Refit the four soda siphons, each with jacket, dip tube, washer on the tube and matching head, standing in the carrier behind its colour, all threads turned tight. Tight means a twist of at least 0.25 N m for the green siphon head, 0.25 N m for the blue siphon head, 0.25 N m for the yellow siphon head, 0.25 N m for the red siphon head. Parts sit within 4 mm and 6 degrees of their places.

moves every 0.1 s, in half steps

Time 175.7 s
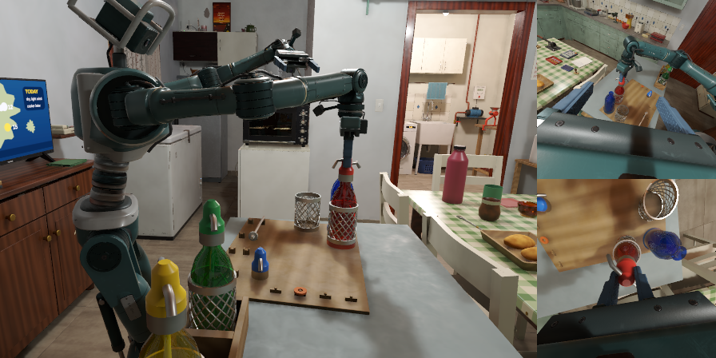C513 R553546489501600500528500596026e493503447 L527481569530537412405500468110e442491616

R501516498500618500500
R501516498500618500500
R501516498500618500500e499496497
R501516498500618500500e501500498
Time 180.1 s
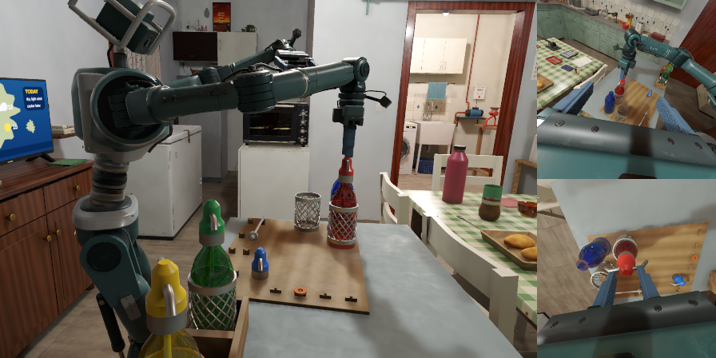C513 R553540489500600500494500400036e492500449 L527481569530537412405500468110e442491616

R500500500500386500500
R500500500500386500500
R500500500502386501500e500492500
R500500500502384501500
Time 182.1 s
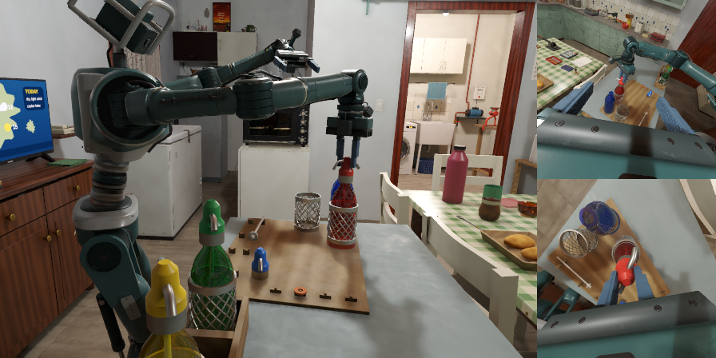C513 R553547489501600500578500437026e492503447 L527481569530537412405500468110e442491616

R501516498499614502500
R501516498499614502500e500498500
R500516500499614502500
R501516498499614502500
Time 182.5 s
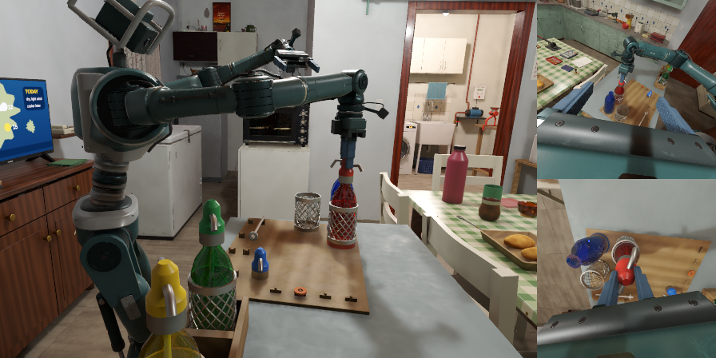C513 R553547489501600500504500400026e492503447 L527481569530537412405500468110e442491616

R501516498499614502500
R501516498499616502500
R501516498499614502500
R501516498499614502500
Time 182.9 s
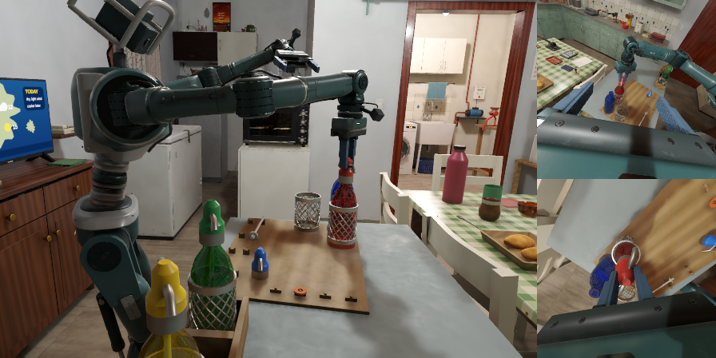C513 R553547489500600500435500424026e492503447 L527481569530537412405500468110e442491616

R501516498499614502500
R501516498499614502500
R501516498499616502500
R499510497499616502500
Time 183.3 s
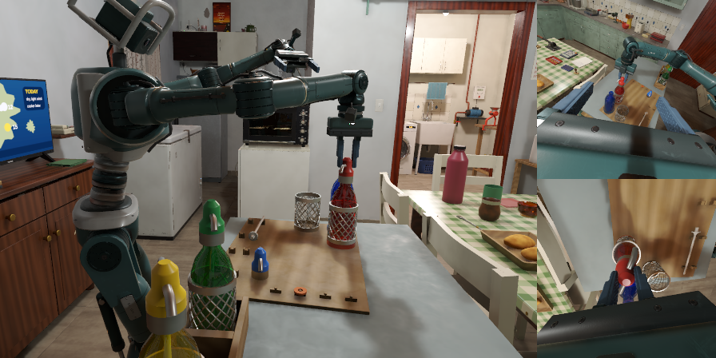C513 R553547489500600500400500499026e492503447 L527481569530537412405500468110e442491616

R499506497499608502500e500494500
R499504497499570502500
R499504497499528502500
hold
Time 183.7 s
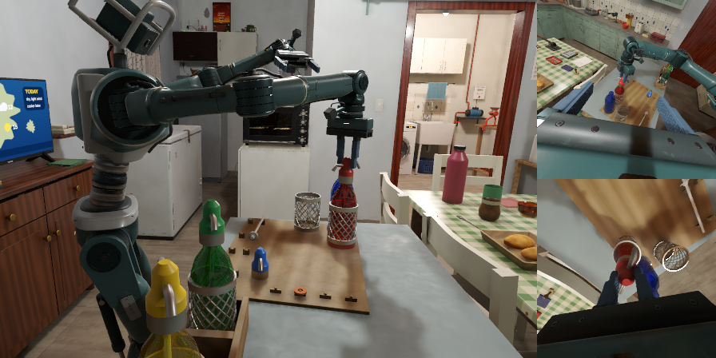C513 R553547489500600500419500558026e492502447 L527481569530537412405500468110e442491616

hold
R498504499500500500511
hold
hold
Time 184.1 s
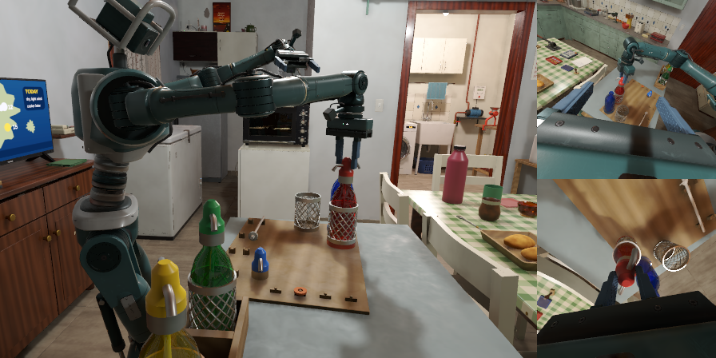C513 R553548489500600500419500558036e492502447 L527481569530537412405500468110e442491616

hold
R500496500500498500500
R500472500500484500500
R502448501500462500500
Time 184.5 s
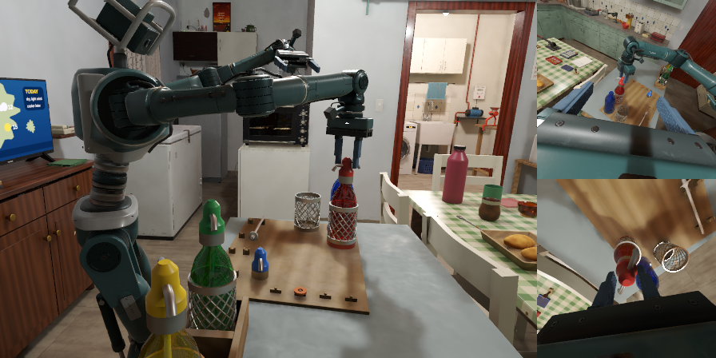C513 R553546489500600500416500554037e492501447 L527481569530538412405500468110e442491616

R502456501500428500500
R500482500500400500500
R500500500499388502500
R500504500499384502500
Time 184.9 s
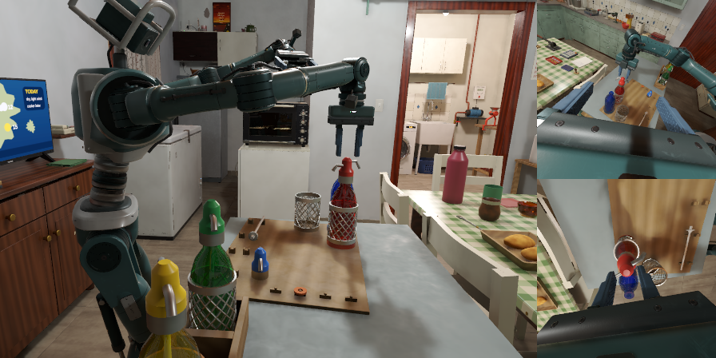C513 R553540489500600500400500490037e492499449 L527481569530537412405500468110e442491616

R500502500500382500500
R500500500500384500500
R500500500500386500500
R500500500500384500500
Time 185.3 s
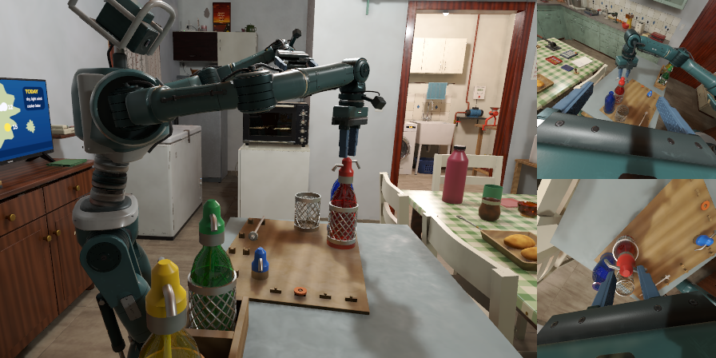C513 R553540489500600500444499417037e492500449 L527481569530537412405500468110e442491616

R500500500502384501500
R500500500502384501500
R500500500500384500500
R500500500500384500500
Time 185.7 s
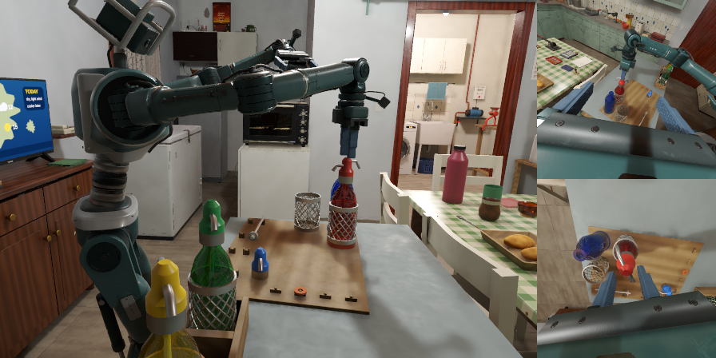C513 R553540489500600500529500404037e493500449 L527481569530537412405500468110e442491616

R500500500500386500500
R500500500500386500500e497496496
R500500500502384501500
R500500500502384501500
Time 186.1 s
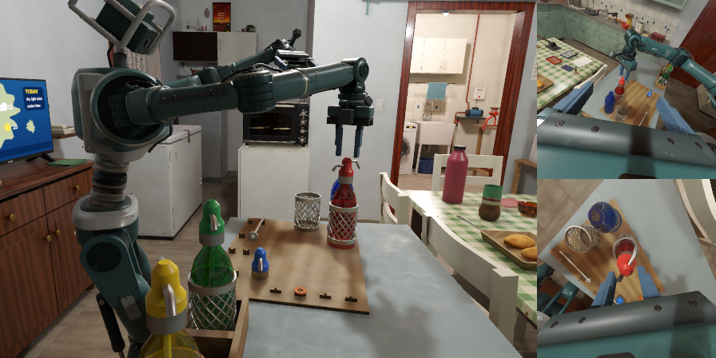C513 R553540489500600500592500460037e492500448 L527481569530537412405500468110e442491616

R500500500500382500500
R500500500500382500500
R500500500500384500500
R500500500500384500500
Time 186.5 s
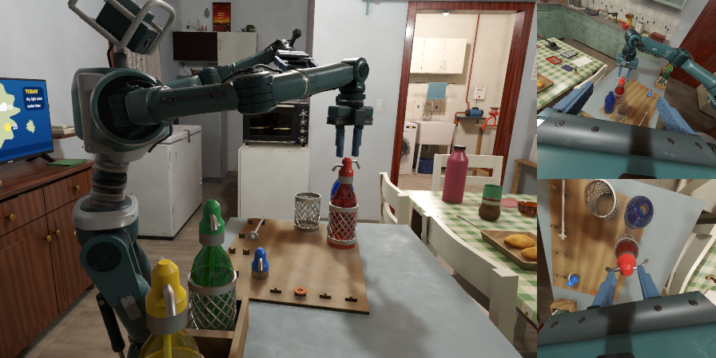C513 R553540489500600500589500546037e492500448 L527481569530537412405500468110e442491616

R500500500500384500500
R500504500499388502500
R500526500499410502500
R500550500500440500478
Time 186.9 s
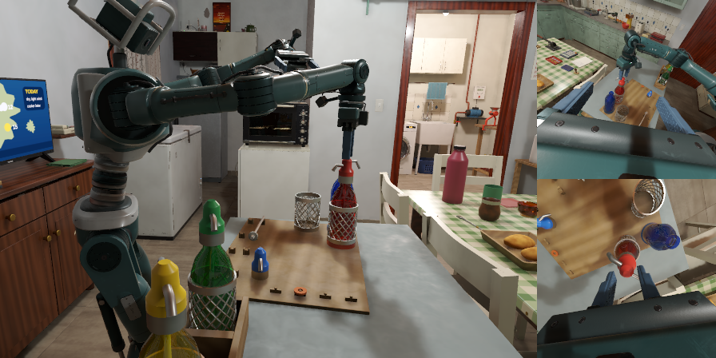C513 R553542489500600500529500596037e493502448 L527481569530537412405500468110e442491616

R501540498500470500500
R500514500500490500500
hold
R501504498500506500500
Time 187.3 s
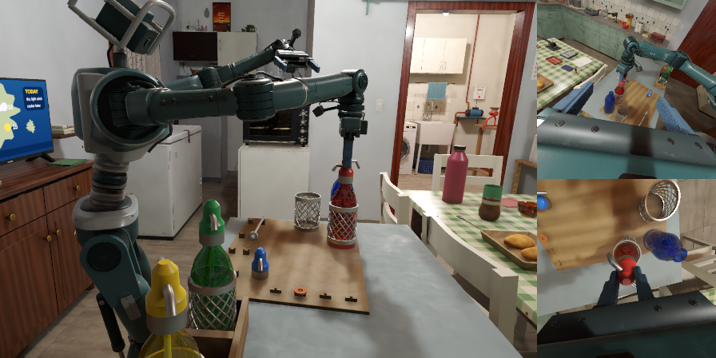C513 R553547489500600500515500599026e493504447 L527481569530537412405500468110e442491616

R501512498500544500500
R500520500500588500500e499502497
R501522498500608500500
R501522498502612501500
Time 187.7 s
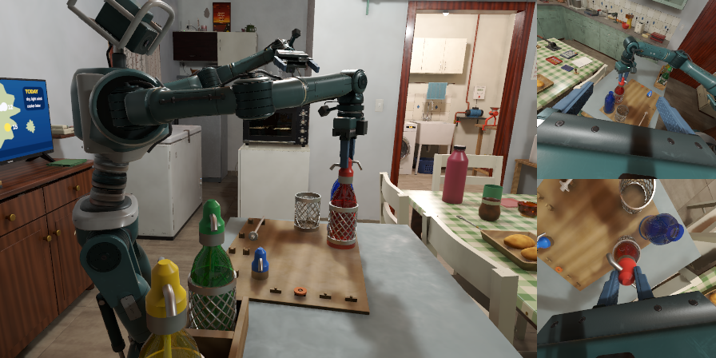C513 R553547489501600500563499578026e492503447 L527481569530537412405500468110e442491616

R501522498501614503500
R501522498501614503500
R501522498499614502500
R501522498499614502500
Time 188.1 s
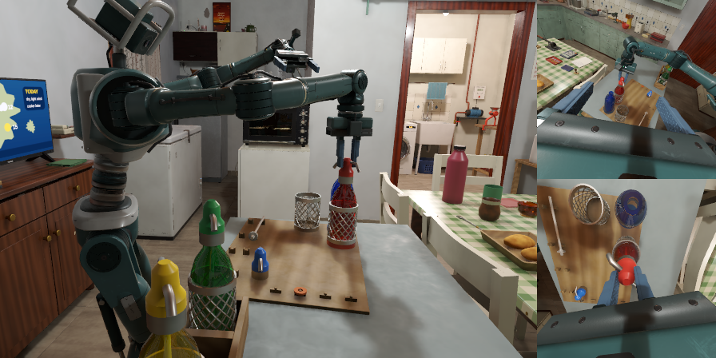C513 R553547489501600500600499505026e492504447 L527481569530537412405500468110e442491616

R501522498499614502500
R499522497499614502500
R499522497499614502500
R501522498499614502500
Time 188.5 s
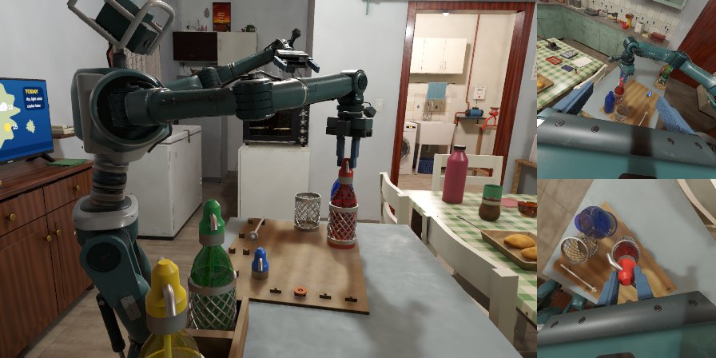C513 R553547489501600500570499429026e492504447 L527481569530537412405500468110e442491616

R501522498499616502500e500500500
R499522497499610502500
R499524497501588503500
R501526498501566503500
